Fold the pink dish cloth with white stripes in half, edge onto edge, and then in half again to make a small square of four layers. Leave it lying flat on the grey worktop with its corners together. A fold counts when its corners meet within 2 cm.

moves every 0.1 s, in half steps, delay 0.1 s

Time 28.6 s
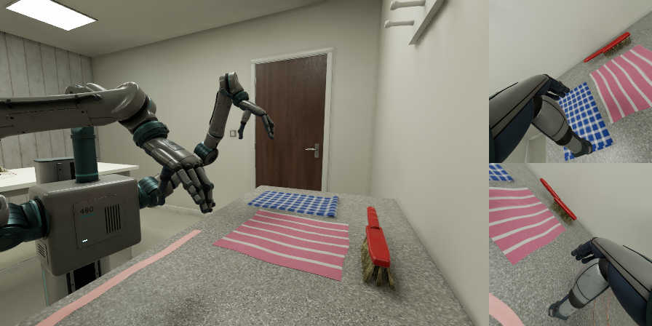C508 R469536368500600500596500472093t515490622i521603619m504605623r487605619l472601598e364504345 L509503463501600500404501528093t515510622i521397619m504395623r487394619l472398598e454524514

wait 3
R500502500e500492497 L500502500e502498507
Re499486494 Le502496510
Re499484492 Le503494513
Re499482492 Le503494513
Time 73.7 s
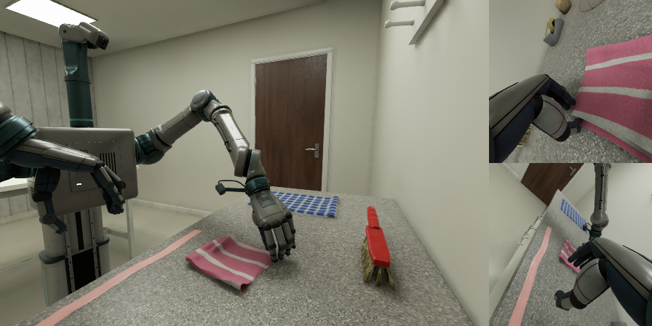C508 R435534344519598500565487575060t515510622i521585623m504585623r488585620l472586605e333519317 L515567377520598505470501595028t515474622i521431623m504431623r487431619l473429608e465477463

Lt504471488i499515496m500509497
L506506502t505463479i499523493m501513496r500502500l500502500
L506504502t504472482i499520493m501511496r500502500l500502500
L506504502t504478486i500518493m500508497r500503500l500503500
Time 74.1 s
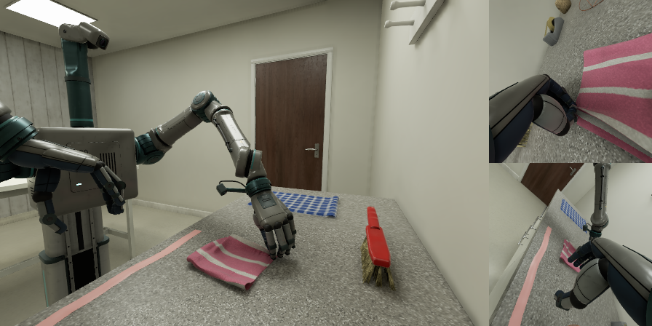C508 R436534344519598500565487575060t515510622i521585623m504585623r488585620l472586605e333519317 L516568377520598505470501595000t517450613i520441621m505443619r487437619l473435608e465478464

Lt504481488i500519493m500505499r500504500l500504500
Lt503484491i500518495r500504500l500504500
L501506498t502488494i500516496m500501501r500504500l500504500
Lt502492496i501513496m500500501r500504500l500504500
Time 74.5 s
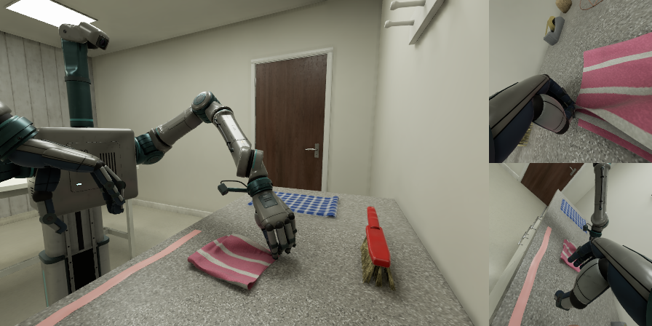C508 R436534344519598500565487575060t515510622i521585623m504585623r488585620l472586605e333519317 L517568378520598505470501595000t517449614i520441622m505448619r487441619l473439608e466478464

Lt500497500i500510497m500499502r500504500l500504500
Lt499500502i499507498m500499502r500504500l500504500
Lt499504503i500505499m500498502
Lt499506503i500504499m500498501r500501500
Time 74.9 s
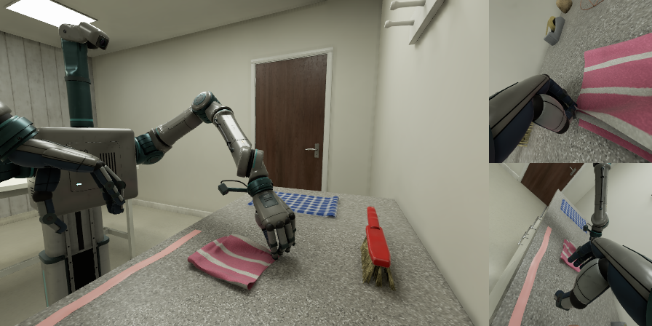C508 R435534344519598500565487575060t515510622i521585623m504585623r488585620l472586605e333519317 L517568377520598505470501595000t516450616i521441622m504447621r487446619l473444607e466478464

Lt500506503i500503499m500498501
Lt500505503r500501500l500501500
Lt500504502i500501500
hold
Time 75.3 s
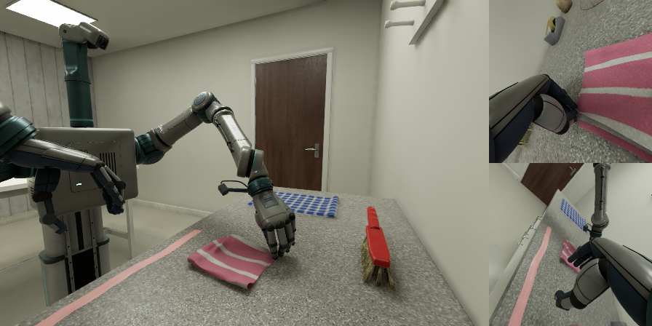C508 R436534344519598500565487575060t515510622i521585623m504585623r488585620l472586605e333519317 L517568377520598505470501595000t515457620i521443621m504445622r487447619l473445607e466478464

Lt500503501i500499500
hold
L500500500500500500500
L500496500
L500494500502500501500t500503501m500499500
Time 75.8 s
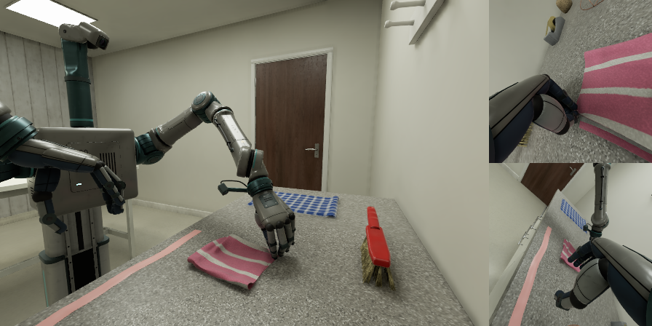C508 R436534344519598500565487575060t515510622i521585623m504585623r488585620l472586605e333519317 L517567377520598505470501595001t515459621i521443622m504445622r487448619l473446607e466478464

L499492502t500507501i500494501m499494501r500493501l499494501
L499492504t500515501i500487501m499485501r500487501l498488501
L499494504t500519501i500483501m500482501r500478500l500479500
L500496503m500486500
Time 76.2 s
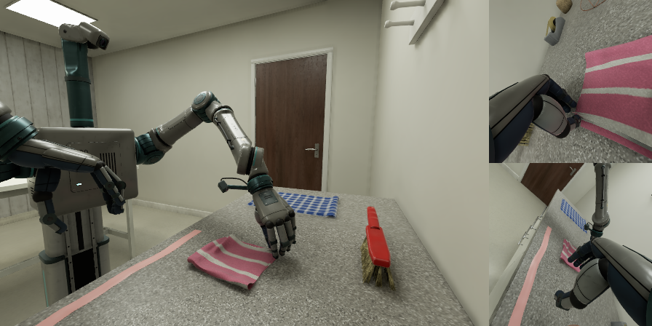C508 R436534344519598500565487575060t515510622i521585623m504585623r488585620l472586605e333519317 L517566378519598506470500595027t515473622i521431624m504431623r487434620l471433608e465477465

L499494502r500489499l501489499
L499492502500498500500l500495499
L496492502499494504500
L492492504497490510500l500499500
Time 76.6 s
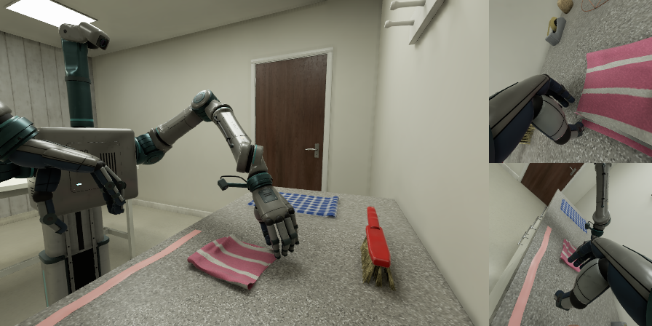C508 R436534344519598500565487575060t515510622i521585623m504585623r488585620l472586605e333519317 L516565378518598506468500595042t515481622i521424623m504424623r487423619l472422607e465476465

L491492505497488513500
L491492505496486515500
L492492504496488515500
L492492504497490510500
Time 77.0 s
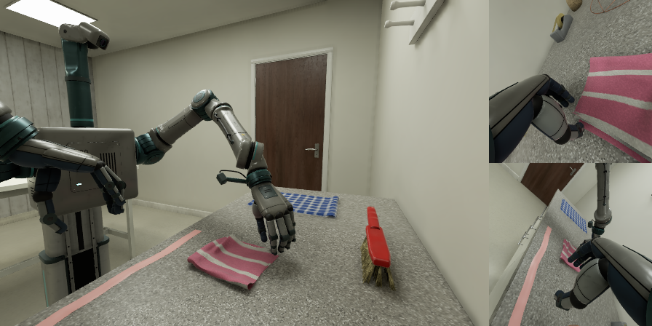C508 R436534344519598500565487575060t515510622i521585623m504585623r488585620l472586605e333519317 L514563379507600504459499591042t515481622i521424623m504424623r487423619l472422607e465476467

L496496502498494506500
hold
hold
hold
L500508500498500499500
